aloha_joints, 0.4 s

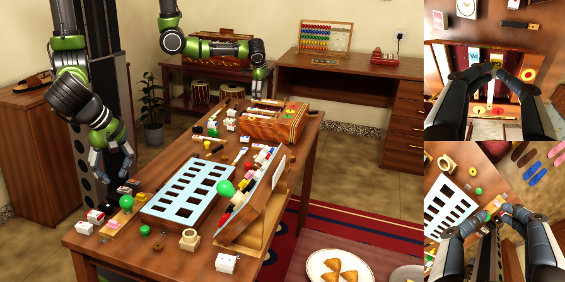R joints 36 4 97 41 -106 89, 443 -398 1019, 0 0 -100, -42 -91 0, 24, tips 0 -21 145, 12 20 147, -12 20 147. L joints 41 -3 91 -37 -71 -111, 342 525 933, 0 0 -100, -21 98 0, 6, tips 0 12 146, 12 -11 147, -12 -11 147. Torso joints 839. Base. Camera 1099 -889 1511, -52 72 -45, 81 58 0
[0.708, -0.047, 1.586, -0.642, -1.233, -1.938, 0.04, 0.000, 0.012, 0.146, 0.012, -0.011, 0.147, -0.012, -0.011, 0.147, 0.628, 0.078, 1.700, 0.715, -1.851, 1.561, 0.19, 0.000, -0.021, 0.145, 0.012, 0.020, 0.147, -0.012, 0.020, 0.147, 0.839, 0.000, 0.000, 0.000]

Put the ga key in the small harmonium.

[0.710, -0.041, 1.535, -0.652, -1.196, -1.910, 0.00, 0.000, 0.004, 0.143, 0.012, -0.005, 0.145, -0.012, -0.004, 0.145, 0.628, 0.078, 1.700, 0.715, -1.851, 1.561, 0.19, 0.000, -0.021, 0.145, 0.012, 0.020, 0.147, -0.012, 0.020, 0.147, 0.839, 0.000, 0.000, 0.000]
